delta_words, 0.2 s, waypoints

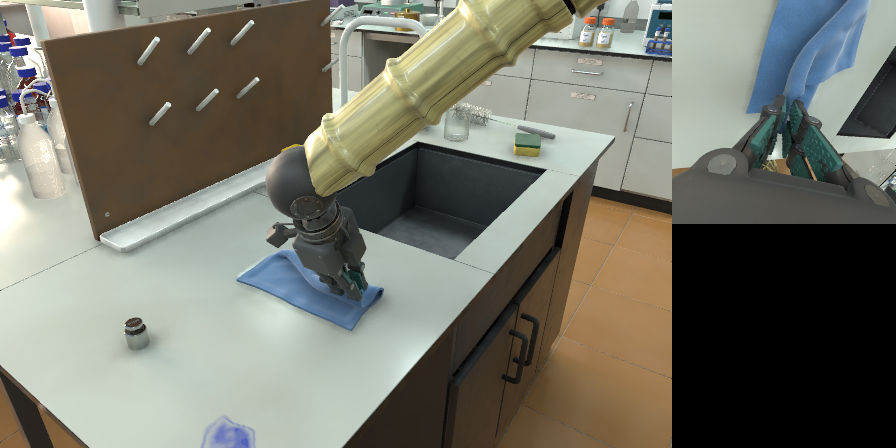R 7 464 665, 23 90 38, 46 -44 77, 8. Camera 1328, -1 48 88, 100 2 0

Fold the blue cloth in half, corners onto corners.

R left 4 down 20 near 7 tipaway 2 cw 1 tipright 1 close 3
